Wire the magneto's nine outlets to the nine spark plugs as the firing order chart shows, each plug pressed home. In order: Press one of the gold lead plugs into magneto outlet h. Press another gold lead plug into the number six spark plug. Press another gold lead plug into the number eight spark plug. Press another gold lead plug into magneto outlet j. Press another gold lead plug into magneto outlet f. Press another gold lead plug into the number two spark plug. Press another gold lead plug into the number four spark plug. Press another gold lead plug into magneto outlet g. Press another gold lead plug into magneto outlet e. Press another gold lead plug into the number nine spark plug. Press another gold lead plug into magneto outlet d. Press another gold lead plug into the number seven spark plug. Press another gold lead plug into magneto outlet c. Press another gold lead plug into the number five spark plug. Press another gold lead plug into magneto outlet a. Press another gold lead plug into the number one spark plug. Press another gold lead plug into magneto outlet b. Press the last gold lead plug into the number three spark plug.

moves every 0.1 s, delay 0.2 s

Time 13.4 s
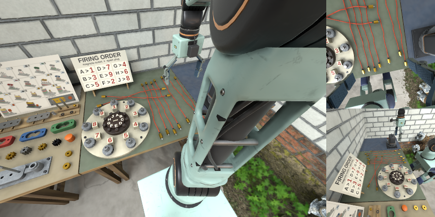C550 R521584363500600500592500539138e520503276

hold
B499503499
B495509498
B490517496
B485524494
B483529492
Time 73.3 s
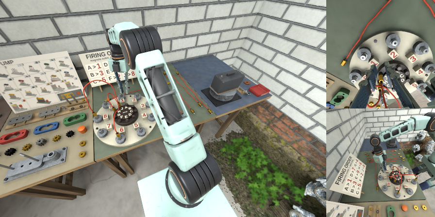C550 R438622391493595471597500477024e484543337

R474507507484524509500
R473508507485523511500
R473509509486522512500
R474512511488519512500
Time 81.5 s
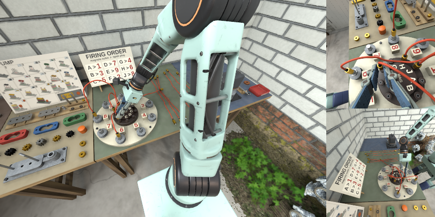C550 R442624346443579477462500593016e517511307

R500506500
R500506500
R500507500
R500509500
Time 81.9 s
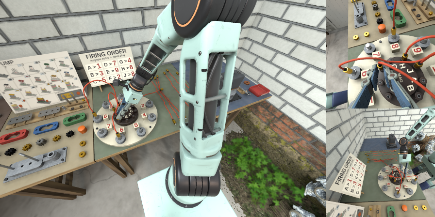C550 R441627346443579477462500593016e517511309

R500512500500500499500
R500515500501500498500
R500518500501500496500
R500519499
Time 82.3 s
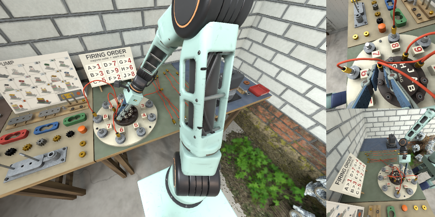C550 R441628347442578477462499593016e516512311

R500517499501500496500
R500515499
hold
hold
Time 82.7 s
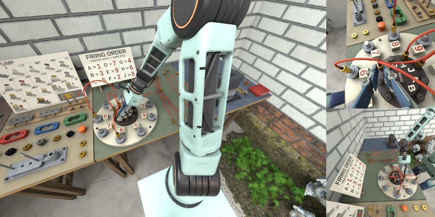C550 R441630347443579478462499593016e516513312

hold
hold
hold
hold
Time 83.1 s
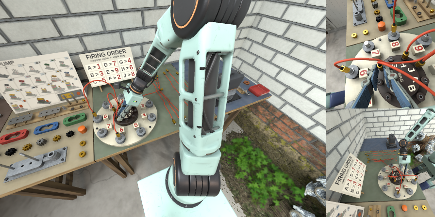C550 R441630347443579477462499593016e516513312

hold
R500512500
R500506500500500498500
R500500500499500499500
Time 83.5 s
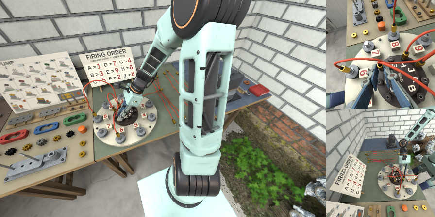C550 R441629347443579477462499593016e516513312

R500498499
hold
hold
R500500500
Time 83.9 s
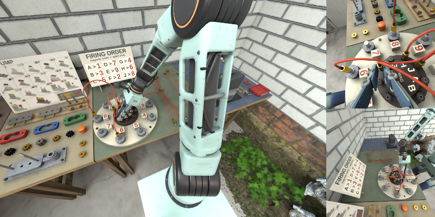C550 R442629346444579477462500593016e517512311

hold
hold
hold
R500500500500500500500
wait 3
R500500500500500500510
R500500500500500500508
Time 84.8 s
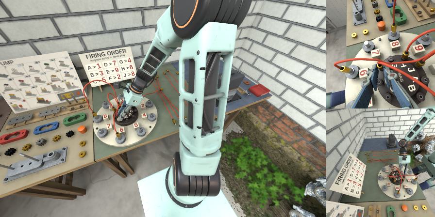C550 R442629346444579477462500593016e516512311

hold
hold
R502498501
R508490503
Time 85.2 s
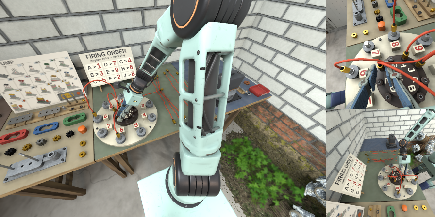C550 R441629346444579477462500593024e516512311

R515480506500500499500
R522469508501500498500
R526464513502499496500
R530467522504498490500
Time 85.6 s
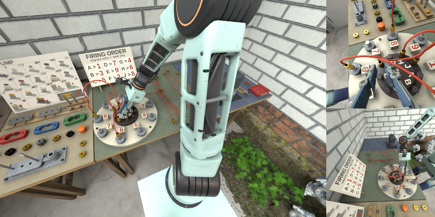C550 R448621348445580478462500593024e518509304

R531476531506497484500
R526490537509497478500
R522503541511496475500
R518510542511496474500
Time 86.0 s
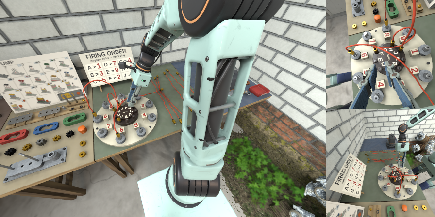C550 R460610361465592485459500591024e517508300

R517512543512496475500
R517513543514497475500
R516514543514497475500
R515515543514497474500
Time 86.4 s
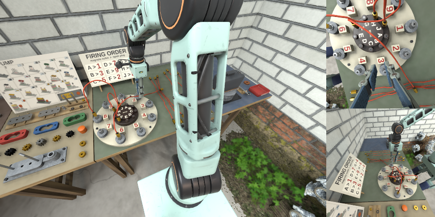C550 R468614377498600498455501589024e511511307

R515516543515497474540
R514517540514497476540
R514517537513497478540
R513518533512497480540
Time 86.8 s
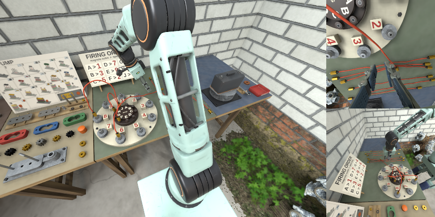C550 R476621397538590520451501587034e495521319

R511518528511497483540
R509518523509498487529
R508519517507498490500
R506518511504498494500
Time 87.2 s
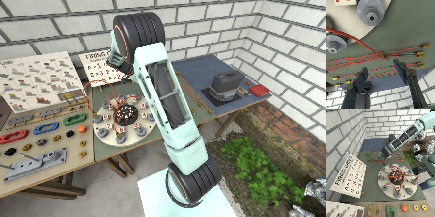C550 R482628410558574534449500586089e484531325

R504514506
R503507503
hold
hold
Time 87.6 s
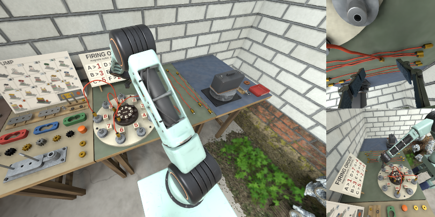C550 R484634413562570537448500586089e481535327

hold
R503501501497496504460
R507501503494491508460
R513503505493488510460
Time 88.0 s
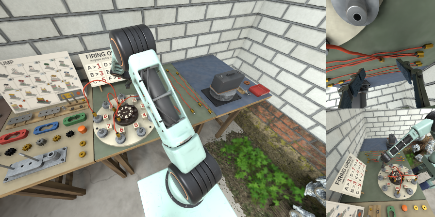C550 R484634413559572537446500584089e483534327

R513507506492488511500
R513512507493491508500
R511514508496495505500
R506510505499498502460
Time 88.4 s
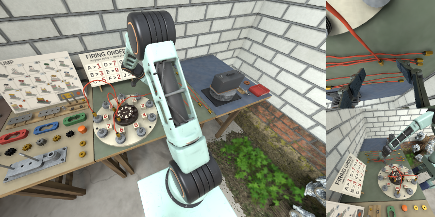C550 R490637416542583537433500574082e494528328

R502503501500499500460
R500500500500500500466
hold
hold
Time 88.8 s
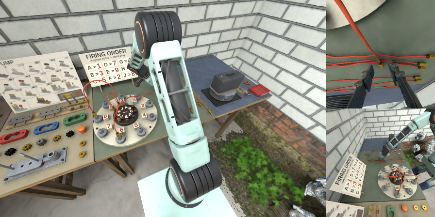C550 R492639418540584537431500573027e496529329

hold
hold
R502500502
R504499503
R504499504
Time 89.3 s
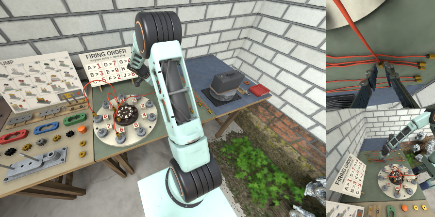C550 R492640418540584537432500573022e496529329

R504500504
R504500504
R503501503
R501503501
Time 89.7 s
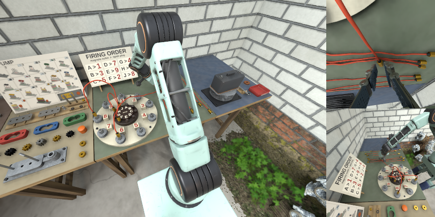C550 R494639420540584537432500573022e497529330

R500505500
R500506500
R500506500
R500506500
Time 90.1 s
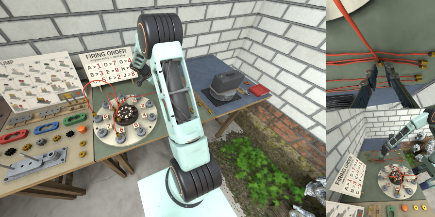C550 R494641420540584537432500573022e497530331

R500506500
R500506500
R500504500
R500500500
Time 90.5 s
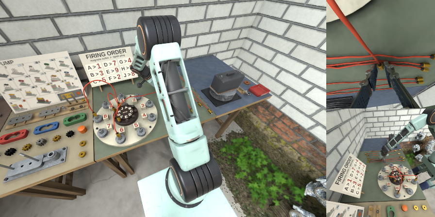C550 R494644420540584537432500573022e496531332

R500500500
hold
hold
hold
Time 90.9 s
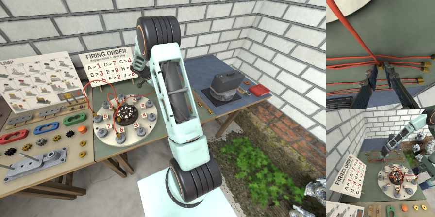C550 R494644420540584537432500573022e496531332

hold
R500502500
R500503500500500500478
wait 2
R501502499499500500500
hold
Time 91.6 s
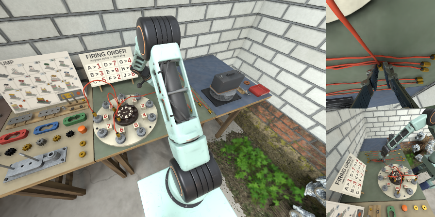C550 R494644420539584538432499573016e496531332

hold
hold
hold
hold
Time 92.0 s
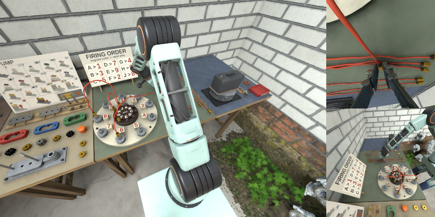C550 R494644420539584537431500573016e496531332

R499491498498501501500
R496480496496503503500
R492474492494507508500
R489476488491511512500
R485478484488514516500
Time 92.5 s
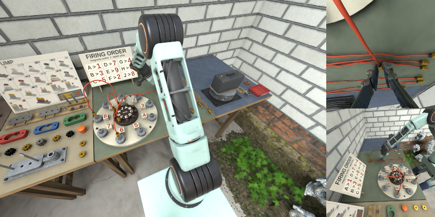C550 R493638419537587533434500575016e500528330

R481480482486516520500
R479482481487517522500
R478484481488517523500
R478485482489516524500
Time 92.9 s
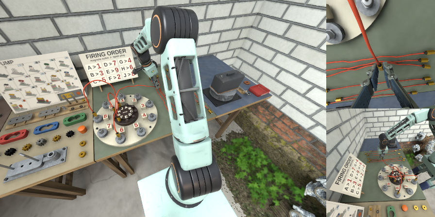C550 R485629412518598511452499587016e509527331

R478486484491516525500
R478487486493517526500
R477487486494517526500
R477489488495516525500
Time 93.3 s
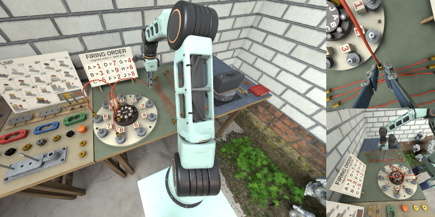C550 R477623405488599497471500596016e517525330

R478492489497515524500
R481497492499514521500
R483501493500512518500
R484506495500510515500
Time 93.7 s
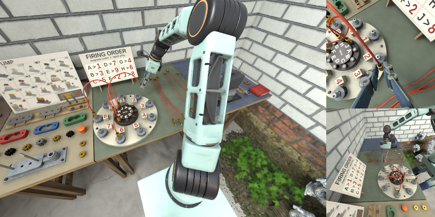C550 R466618399448585499498500600016e530521324

R486509497500508511500
R490512498500505507500
R493512498501503504500
R497507500
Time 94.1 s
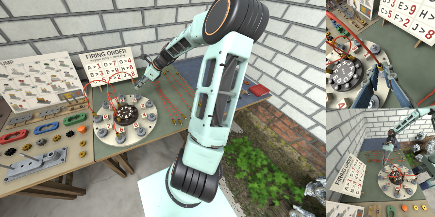C550 R459620397433573508512501599016e537523324

hold
hold
hold
R499504500
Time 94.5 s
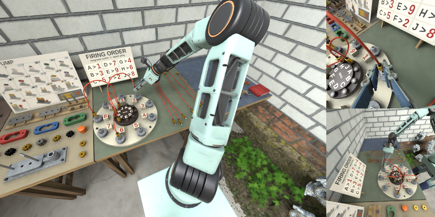C550 R458623397431572509514500599016e538523325

R499509500
R500509500
R500506500
R500507500
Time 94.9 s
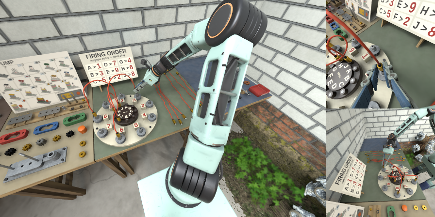C550 R458626397431572509513500599016e538525326

R500510499
R500515500499500498500
R500520500499500496500
R500524500498500495500
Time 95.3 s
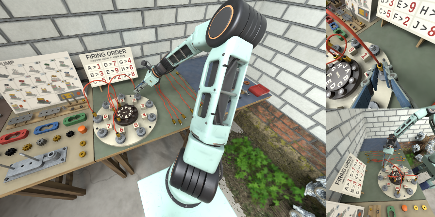C550 R457626398430571510513499599016e538526328

R500527499498500495500
hold
hold
hold
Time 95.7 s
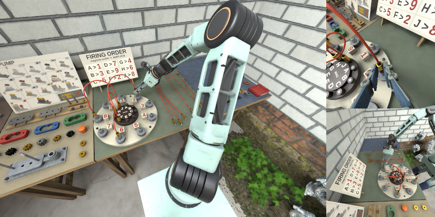C550 R457628398431572510513499599016e538527330

R502518499
R502517499
R501509499498500498500
R500502499498500500500
R499499499
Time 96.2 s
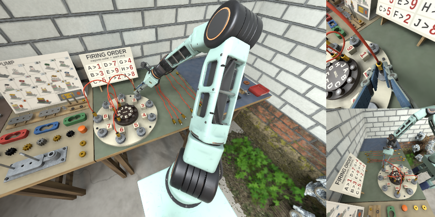C550 R457628398431572510513499599016e539527329

R499498499500500500500
R501497499501500505500
R504498500501500511500
R506500500502500513500
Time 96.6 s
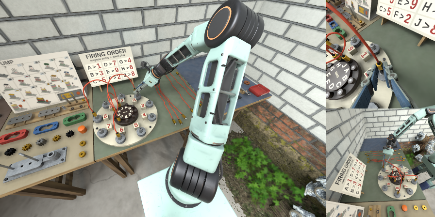C550 R457627397429570509513500599016e541527328

R505500500502500512500
R503499500501500508500
hold
hold
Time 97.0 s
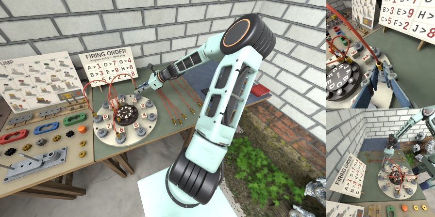C550 R459627397419557511513500599016e553534330

hold
hold
hold
R500501500500500501500
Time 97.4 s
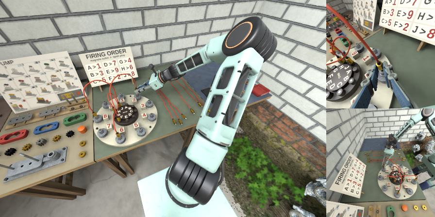C550 R459627397418557511513500599016e553534330

R501502501
R501504501500500501500
R501505500
R500507500
R500509500
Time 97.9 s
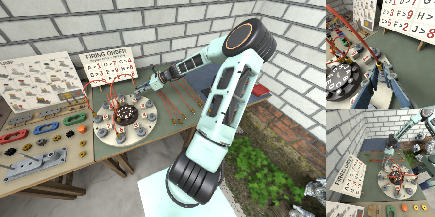C550 R460628397418556511513500599016e554536331

R500513500500500499500
R500514500500500498500
R501517501499501496500
R501519501499501495500
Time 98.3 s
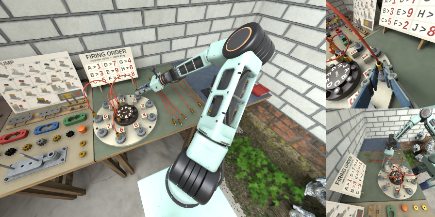C550 R460630398417555511513500599016e555538333

hold
R501515501
hold
hold
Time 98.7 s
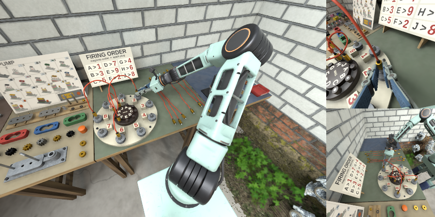C550 R460632398418555511513499599014e555538334

hold
hold
hold
R500507501499500498500
R500500500499500499500
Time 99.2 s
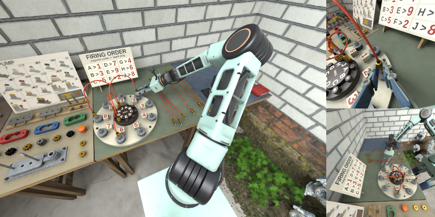C550 R460632398418555511513499599014e555538334

R500498500
R500498500500500500500
hold
hold
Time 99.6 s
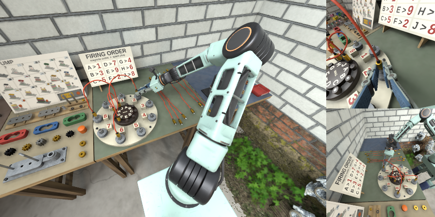C550 R460631397418556511513500599014e555537332

R500500500500500500500
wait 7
R500500500500500500510
hold
hold
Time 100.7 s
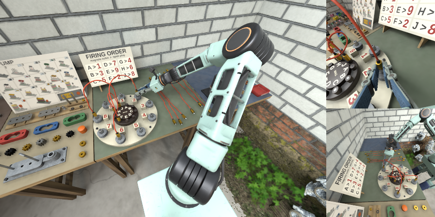C550 R460632397418556511513500599014e555538332

hold
hold
R506497499500501499500
R516491497500502498500
